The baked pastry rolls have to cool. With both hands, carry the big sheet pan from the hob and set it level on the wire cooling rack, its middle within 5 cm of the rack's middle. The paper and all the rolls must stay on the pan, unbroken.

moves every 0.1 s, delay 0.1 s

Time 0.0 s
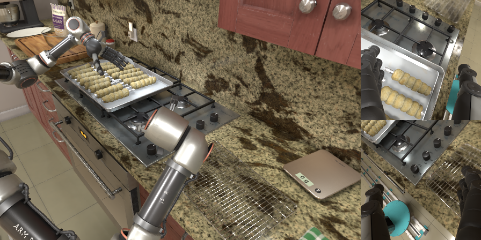C535 R485624414493564576598520491126t500425645i523574647m500574647r477574647e455640316 L423623531566562458455488411126t500576645i523426647m500426647r477426647e319634536

hold
B500497506
B500488521
B500478539
B499471552
B498469555
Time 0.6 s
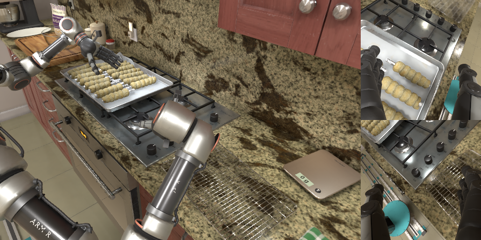C535 R487623421487564575598520499126t500425645i523574647m500574647r477574647e462640320 L416623533569562464463488408126t500576645i523426647m500426647r477426647e314634532

B497472549
B497480536
B499491517
hold
hold
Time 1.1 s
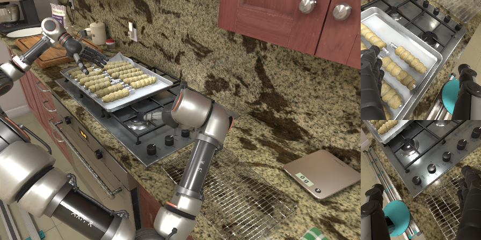C535 R489624432477564573597520512126t500425645i523574647m500574647r477574647e480640331 L404623534573562473475488404126t500576645i523426647m500426647r477426647e301634517

hold
hold
hold
hold
hold
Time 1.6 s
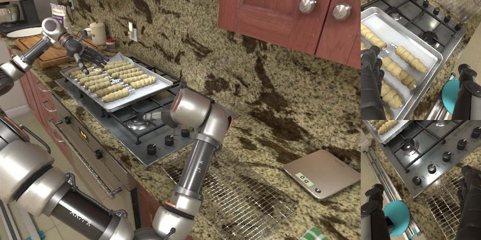C535 R489624432477564573597520512126t500425645i523574647m500574647r477574647e479640331 L404623534573562473475488404126t500576645i523426647m500426647r477426647e301634518

hold
hold
R499500506500501500500t500502500i500498500m500498500r500498500 L496500504500499501500t500498500i500502500m500502500r500502500
R498500514499503501500t500507500i500492500m500492500r500492500 L492500509499497501500t500492500i500508500m500508500r500508500
R495499523498505501500t500512500i500488500m500488500r500488500 L487500516498495502500t500488500i500512500m500512500r500512500
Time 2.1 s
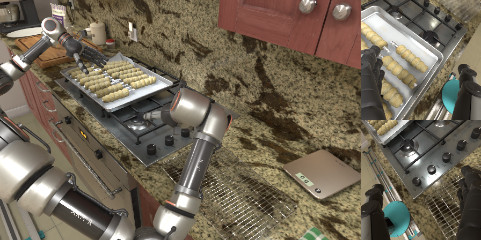C535 R488624434478564573597521511126t500426645i523572647m500572647r477572647e480640331 L403623535573563474476488404126t500574645i523427647m500427647r477427647e301633518

R494499530498507501500t500511500i500489500m500489500r500489500 L482500521498493503500t500489500i500511500m500511500r500511500
R493499535498508501500t500509499i500490499m500490499r500490499 L480499523497492503500t500491500i500511500m500511500r500511500
R493499536498508501500t500507499i500489499m500489499r500489499 L479499524497492503500t500493500i500511500m500511500r500511500
R494499536498508501500t500506500i500489500m500489500r500489500e505499537 L479499524498492504500t500494500i500511500m500511500r500511500
R494499537498508501500t500506500i500488500m500488500r500488500e503500539 L479500524498492504500t500494500i500511500m500511500r500511500
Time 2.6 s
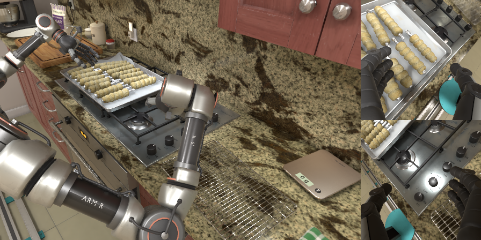C535 R485623452486567573597523497096t500440645i523554646m500554646r477554646e484638345 L393622547573566480490482402097t500560646i523446647m500446647r477446647e294630519

R493499537498508501500t500507500i500487500m500487500r500487500 L479500524497492503500t500493500i500511500m500511500r500511500
R493500537497508501500t500509500i500488500m500488500r500488500 L479500525497492503500t500492499i500511500m500511500r500511500
R493500537497509501500t500510500i500488500m500488500r500488500 L479500525498492504500t500491499i500512500m500512500r500512500
R494500536498509501500t500510499i500488500m500488500r500488500 L479501524498492504500t500490500i500512500m500512500r500512500
R494500536498508501500t500510500i500488500m500488500r500488500 L479501524497492504500t500490500i500512500m500512500r500512500
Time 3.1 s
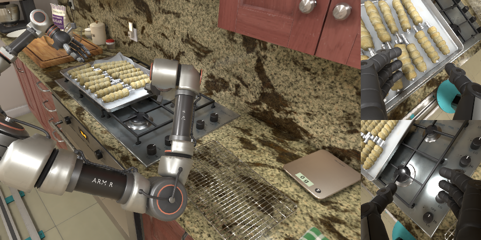C535 R482623472496571570595525480069t500450645i523536647m500536647r477536647e485636366 L381623561570570488506477403071t500550645i523462647m500462647r477462647e288625521

R494501536498508501500t500510500i500488500m500488500r500488500 L480501524497492504500t500490500i500512500m500512500r500512500e496493502
R493501537498508501500t500511500i500488500m500488500r500488500 L480501525498492504500t500490500i500513500m500513500r500513500
R493501537498508501500t500512500i500489500m500489500r500489500e490495538 L480501525498492503500t500489500i500512500m500512500r500512500
R494501537498508501500t500512500i500495500m500495500r500495500 L479502525498492503500t500488500i500506500m500506500r500506500
R494502537498509501500t500512500i500496500m500496500r500496500 L479503524497492504500t500488500i500505500m500505500r500505500
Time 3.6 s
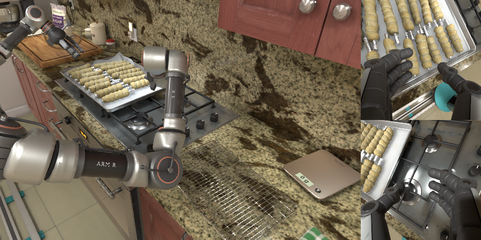C535 R479624492504574567590526465037t500465645i523520647m500520647r477520647e482633386 L370623575567574494522473406039t500537645i523480647m500480647r477480647e285621522

R494502537498509501500t500513500 L480502525497492504500t500487500
R494503536498508501500t500507500i500499500m500499500r500499500 L480503525498491504500t500487500
R494504536498508501500t500507498i500495499m500495499r500495499 L480503525498491504500t500493498i500504499m500505499r500505499
R494504536498508501500t500503500i500499500m500499500r500499500 L481504525498492504500t500498500i500500499m500500499r500500499
R495505537498508501500t500504499i500498500m500498500r500498500e481487533 L481505525498492503500t500496499i500501499m500501499r500501499
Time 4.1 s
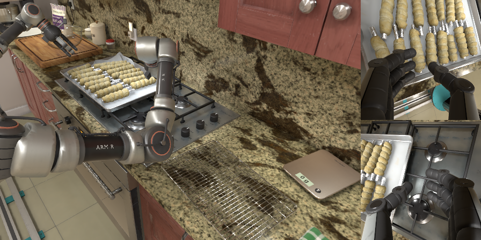C535 R476626513513577562583526450020t500478645i523516646m500516646r477516646e476627405 L359625589562578500538470413019t500521645i523484647m500484647r477484647e284615524

R496506537498509501500t500512496i500495498m500495498r500495498 L481506525498492503500t500498500i500499500m500498500r500498500
R495507537498509501500t500501500i500501500m500501500r500501500e484479528 L482507525498492504500
R495508536498508501500t500500501e488471526 L483508525498492504500t500499500
R497511535498508502500i500504501m500504501r500504501e487468526 L484511525498492504500
R498513534498508502500e483469525 L485514523498492504500
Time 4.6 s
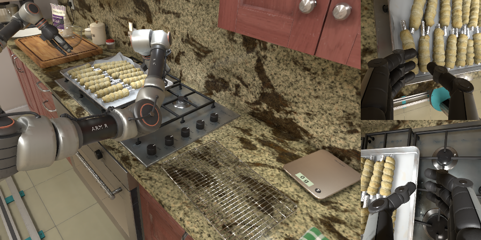C535 R474629533520581555573525437016t500482644i523515646m500515646r477515646e467616422 L348629603557582505552469421018t500519645i523484646m500483646r477483646e286608526

R500515528498507501500e481476522 L489515520498492504500
R501516521499506501500e483482517 L494516515498493503500
R501514513499504501500e487489511 L498513509499495502500
R502511506500503500500e493495507 L500509504500497502500
R502507501500502500500e498500501 L501505501
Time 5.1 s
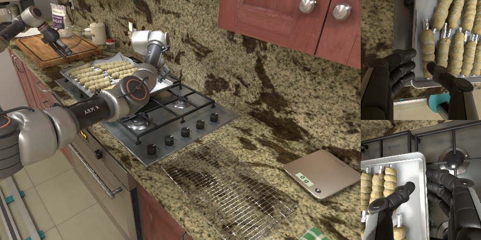C535 R474637545524583550566524428018t500481645i523517646m500517646r477517646e458603433 L344637611552585508563469429018t500519645i523484646m500483646r477483646e292603528

Re501499499
hold
hold
R501505503 L503505502
R502511505 L506511503
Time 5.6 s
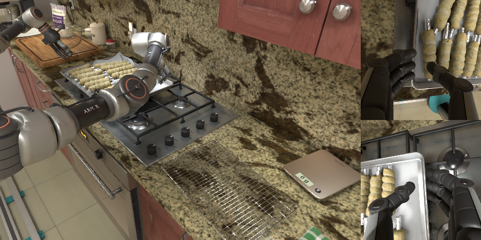C535 R474638545525583550565524428018t500481645i523517646m500517646r477517646e457603433 L344638611551586509563469429018t500519645i523484646m500483646r477483646e293603528

R502518506 L507518504
R503524505 L506523504
R501526504 L505526503500501500500
R500525502500501500500 L503525502
R501521501 L501521501
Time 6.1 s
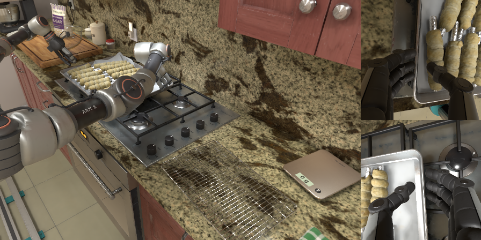C535 R475650547525583549565524427018t500481645i523517646m500517646r477517646e453605435 L348650613551586508563469428018t500519645i523484646m500483646r477483646e298604528

R501516500 L500517500
R500512500 L500512500
R499509500t500503500i500498500m500498500r500498500 L500509500t500498500i500502500m500502500r500502500
R499505501t500503499i500499500m500499500r500499500 L501506499i500501500m500501500r500501500
R499503502t500511496i500495498m500495498r500495498 L501503499t500489496i500505498m500505498r500505498
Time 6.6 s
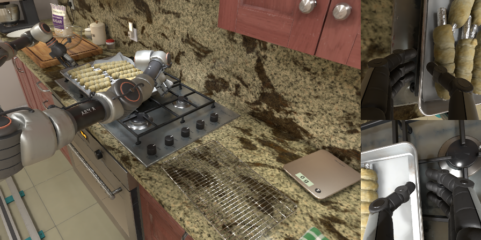C535 R475657548525583549564524427016t500482645i523516646m500516646r477516646e452607436 L348657613551586508563469428017t500518645i523484646m500484646r477484646e300607527

R499501501t500503499i500499500m500499500r500499500 L501501499t500499500i500501500m500501500r500501500
Rt500508497i500496499m500496499r500496499 Lt500492497i500504499m500505499r500505499
Rt500512495i500494498m500494498r500494498 Lt500503502i500499501m500499501r500499501
Lt500498500i500501500m500501500r500501500
Rt500517492i500492497m500492497r500492497 Lt500502502i500500501m500500501r500500501
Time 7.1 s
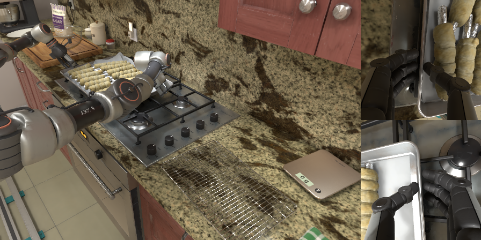C535 R475658548525583549564524427003t500490642i523511645m500510645r477510645e451607436 L348658613551586508563469428009t500513643i523487646m500487646r477487646e299608527

Rt500518490i500490496m500492497r500492497 Lt500498501i500503501m500503501r500503501
Rt500517490 Lt500497501i500504501m500504501r500504501
Rt500519489i500487495m500490496r500491497 Lt500496500i500505500m500505500r500505500
Lt500495500i500506500m500506500r500506500
Lt500494500i500506500m500506500r500501500
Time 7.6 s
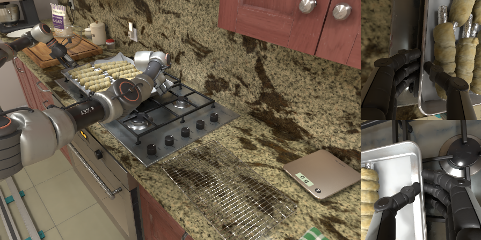C535 R475658548525583549564524427000t500493641i523510644m500508644r477507644e451607436 L348657612551586508563469428005t500513645i523491647m500491647r477490647e299608527

Lt500499499i500503500m500505500
Ri500487495 Li500500499m500506500
Lt500488495i500507497m500506497r500507497
Lt500477489i500513494m500510494r500513495
Lt500468482i500517492m500515491r500518492
Li500517492
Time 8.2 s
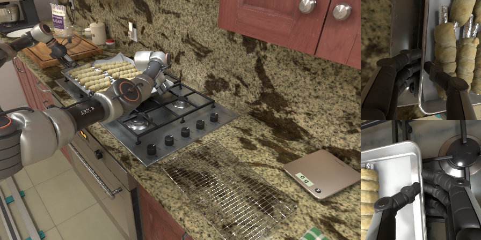C535 R475658548525583549564524427000t500493642i523510645m500507644r477506644e451607436 L348657612551586508563469428000t500513646i523493647m500495647r477492647e299608527

hold
hold
R500498500 L499498501
R500495500 L499496501
R500491500 L500491500
R500486499 L499486499
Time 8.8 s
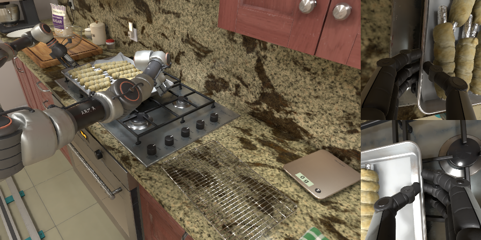C535 R475657548525584549564524427000t500493642i523509645m500507644r477507644e451607436 L349657613551586508563469429000t500512645i523493647m500495647r477495646e299608527

R500480497 L499479497
R500477494 L499475494
R500475491 L499473491
R501478488 L500476489
R502483487 L501481488
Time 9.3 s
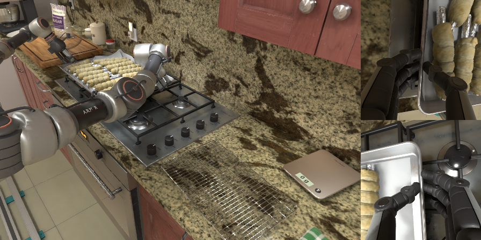C535 R475649546525583549564524427000t500493642i523509645m500507644r477506644e454606434 L349649611551586508563469429000t500512645i523493647m500494647r477495646e295608527

R503487486 L501485487
R502489488 L500488489
R501492491 L500490491
R500494494t500520489m500490496r500491496
L499493498
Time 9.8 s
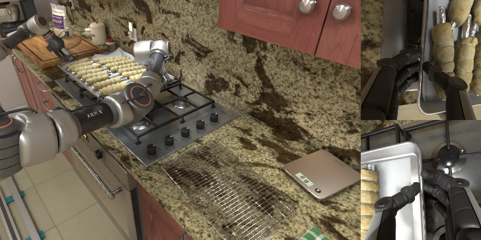C535 R476646541525583549564524427000t500492642i523509645m500507644r477506644e461608430 L350646606551586508563470429000t500512645i523493647m500494647r477495646e289611525

R500495498
hold
hold
R502494495 L500492495e500505498
R504494491 L503493491e498507498
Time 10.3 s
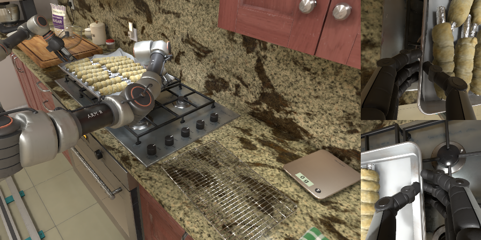C535 R476646541525584549564524427000t500493642i523509645m500507645r477506644e461608429 L350646606551586508563469429000t500511645i523493647m500494647r477495646e289612525

R508495486 L507494487
R511495482t500521488i500487495m500489495r500490496 L510493483
R515495476501499500500 L513493477501500499500
R518495472 L516493473
R521494467501500500500 L520493468
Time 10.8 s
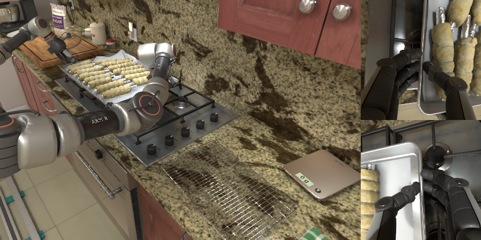C535 R482646533525583549564524427000t500493643i523509645m500507645r477506645e468611422 L356646597551586509563470429000t500511645i523493647m500494647r477495646e285617523

R524494463 L522493464
R527494459501500499500t500522487i500486494m500488495r500489495 L525493459
R529494456 L527492457
R530494455501499500500 L528492456501500499500
R530494455 L529493455e503512495
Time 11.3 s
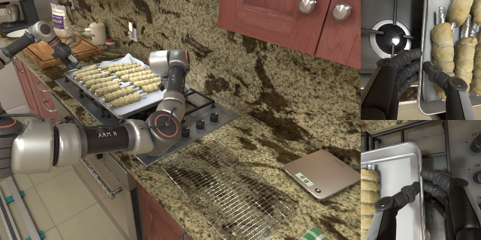C535 R496645512526583550564524427000t500492643i523508645m500507645r477506645e481616404 L369645577551586509563470428000t500511645i523493647m500494647r477495646e281624520

R530494455501500500500 L528493455e507512496
R530494455 L528493456e508509498
R529494455501500500500 L528493456500501499500
R529494455 L528493456
R530494455 L528493456
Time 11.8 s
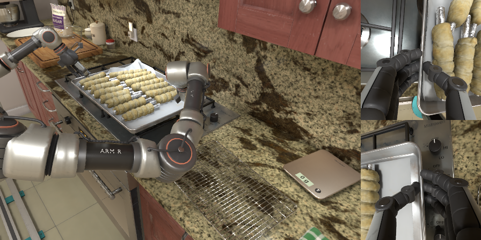C535 R512644489526582551564525428000t500492643i523508645m500507645r477506645e491618381 L385644554551585510563471428000t500511645i523493647m500494647r477495646e285629518

R530494455501499499500 L528493456500500499500
R530494455 L528494456
R529495455501500500500 L528495456
R530495455 L528495456e529509497
R530495455 L528495456
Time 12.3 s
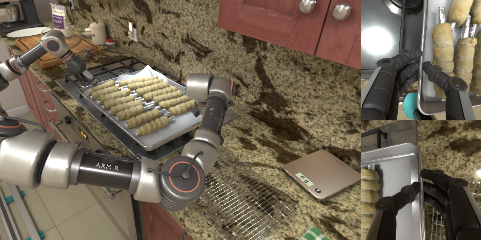C535 R528644466526582552565525428000t500492643i523508645m500507645r477506645e495616359 L401644530552585511563471428000t500511645i523493647m500494647r477495646e296632518

R530496455 L528495456
R529496456 L528495456
R529495456 L528496456
R529496455 L527496456e537506492
R529496455 L528496456
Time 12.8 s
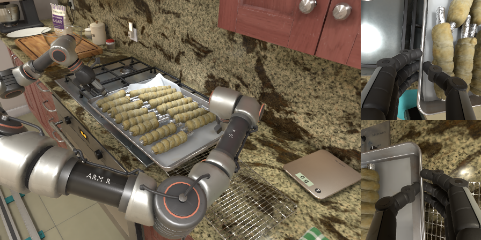C535 R543644443526582552565525428000t500492643i523508645m500507645r477506645e494612340 L417644507552585511563471428000t500511645i523493647m500494647r477495646e314636516

R530496455 L528497456
R530496456 L528497455
R529497456 L527496456e539502483
R529497456 L527496456e538500483
R529496456 L527497456e536489489
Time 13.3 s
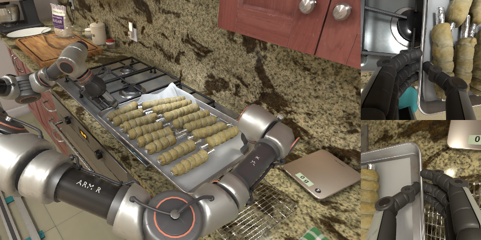C535 R559645420525582552565526428000t500492643i523508645m500507645r477506645e492608326 L433645484552585510563470428000t500511645i523493647m500494647r477495646e335638508

R529496456m500488493r500490495 L527496456e537486488
R529496456 L527495457e536484487
R528496456 L527496457e536482486
R528497456 L527497457e535486480
R527500457 L526500458e532492476
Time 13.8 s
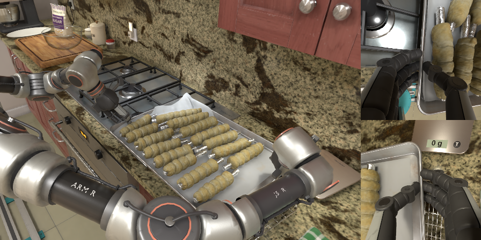C535 R575646396525581552565526428000t500492643i523508645m500507645r477506645e491605321 L449645461552585511563471428000t500511645i523493647m500494647r477495646e355631500

R526503460 L524503460e529486480
R523507465 L520507465e524488482
R520509470 L518509470e519495481
R515512475 L514512475500500499500e515492487
R512514479 L510513480e512492490
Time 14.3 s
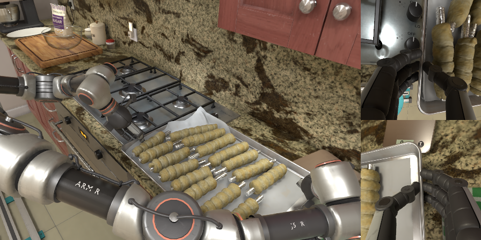C535 R588651377525581553565526428000t500492643i523508645m500507645r477506645e492607326 L462651442552585511563470428000t500511645i523493647m500494647r477495646e370626488

R509515485 L507514485e507499491
R506515490 L504515490
R502514494 L501514495
R500512497 L498512498
R499509499 L497510499
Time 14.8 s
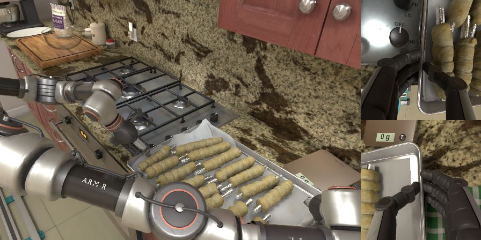C535 R592661371526581552565526428000t500492643i523508645m500507645r477506645e494609334 L466661436552585511563470428000t500511645i523493647m500494647r477495646e373627483

R499506500 L497507500
R499504500 L497504500
R498502499 L497502500
R498500499 L497501500
R499501500 L497501500
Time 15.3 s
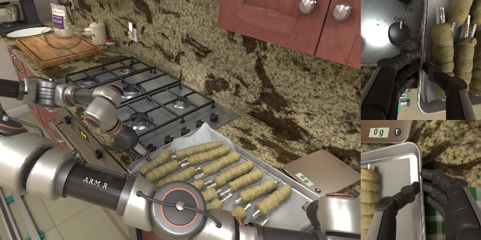C535 R592666371526581552565526428000t500492643i523508645m500507645r477506645e494611336 L466665436553584511563470428000t500512645i523493647m500494647r477495646e372629483

L498501500
hold
hold
R500498499500500500500 L499497500500500500500
hold
L499498500
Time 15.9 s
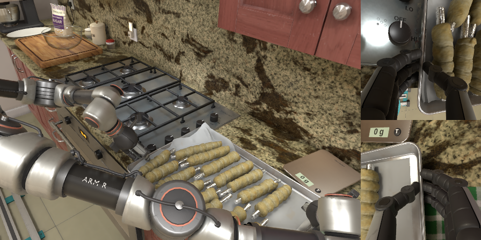C535 R592666371526581552565526428000t500492643i523508645m500507645r477506644e494611336 L465665435553584511563470428000t500512645i523493647m500494647r477495646e372629483

R499498500
hold
R499497499 L499497500
hold
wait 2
R499499501t500519490i500490496m500490496r500492497 L498500500
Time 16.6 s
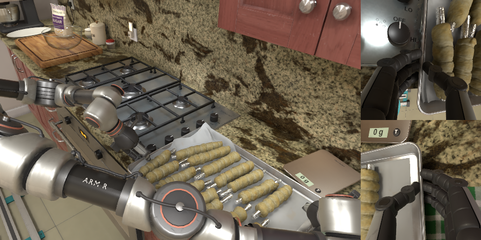C535 R592666371526581552565526428000t500492643i523508645m500507645r477506644e494611336 L466665435553584511563470428000t500511645i523493647m500494647r477495646e372629483

Rt500507497i500496499m500496499r500497499 Lt500477487i500512494m500511494r500509495
Rt500499500i500501500m500501500r500501500 Lt500493496i500500498m500499498r500498499
Rt500499500 Lt500505499i500491499m500490499r500490500
Rt500499499i500502499m500502499r500502499 Lt500508500i500490500m500489500r500488501
Rt500499500i500502500m500502500r500502500 Lt500509500i500490500m500489500
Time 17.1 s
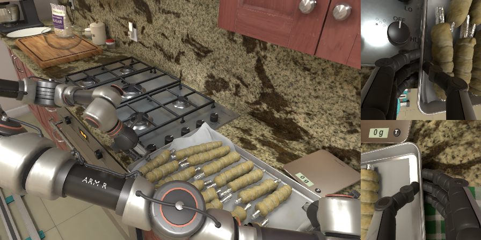C535 R592665371527581553565526428000t500490644i523510646m500508645r477507645e494611336 L466665435553584511563470428003t500512645i523491646m500492646r477492646e372629483

Rt500495500i500505500m500506500r500506500 Lt500506500i500495500m500495500r500495500
Rt500494501i500505501m500507501r500507502 Lt500502500i500499500r500499500
Rt500494501i500505501m500507501
Rt500495501m500504501r500505501
L500499500
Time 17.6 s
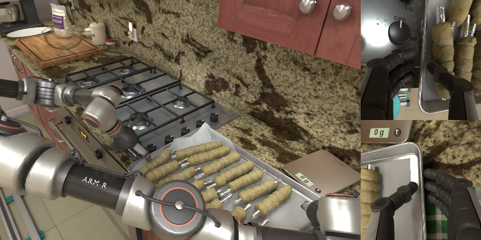C535 R592665371526581553565526428012t500485644i523515646m500515646r477514646e494611336 L465665435553584511563470428019t500519645i523483646m500483646r477483646e372629483

R500497500r500502500 L499497500
R500493500 L499493501
R499485500499500500500 L498485501500500501500
R499477498t500497500i500503500m500502500r500503500 L497477500t500503500i500497500m500497500r500497500
R497470494t500492500i500508500m500508500r500508500 L493470498t500508500i500491500m500492500r500491500
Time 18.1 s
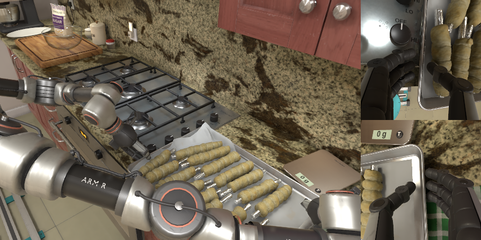C535 R592662371526581552565525428017t500482645i523516647m500517646r477517646e494610335 L465662436552584511563470428019t500519645i523483646m500483646r477483647e372627484

R494466489t500487500i500513500m500513500r500513500 L489466495t500512500i500488500m500488500r500487500
R488468482 L482469491i500490500r500490500
R483474477r500507500 L475474486e502481509
R480481474 L472481484e501483509
R481485474501499500500 L473486485e501485507
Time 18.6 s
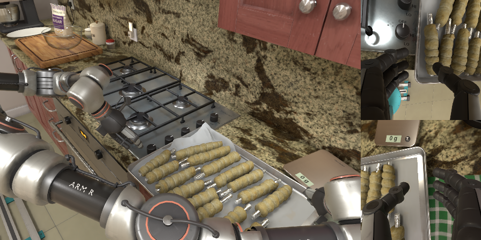C535 R587646364527582551564525428041t500470645i523529647m500529646r477529646e490603319 L457646432553584511563470428041t500530645i523471647m500471646r477471647e374619487

R485490480 L478492489e501486506
R490495488 L485496493e502487503
R495498494 L493498497e501493502
L498500499e500497501
hold
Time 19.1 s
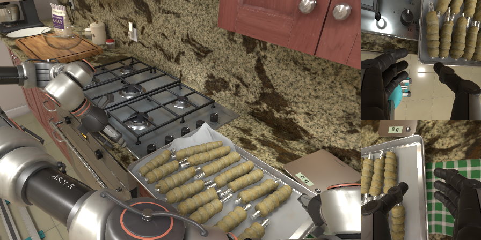C535 R580641355526581552565525428043t500469645i523530647m500530646r477530646e484588305 L447641427553584511563470428043t500531645i523470647m500470646r477470647e375612490

hold
hold
hold
hold
hold
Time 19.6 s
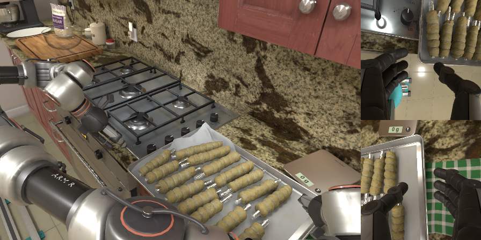C535 R580641354526581552565525428043t500469645i523530647m500530646r477530646e484588305 L446641426552585511563470428044t500531645i523470647m500470646r477470647e375612490

hold
hold
hold
hold
hold
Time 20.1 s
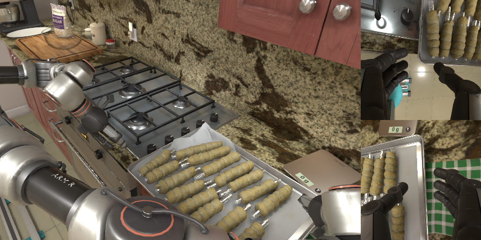C535 R580641355526581552565525428043t500469645i523530647m500530646r477530646e484588305 L447641426552585511563470428044t500531645i523470647m500470646r477470647e375612490

done
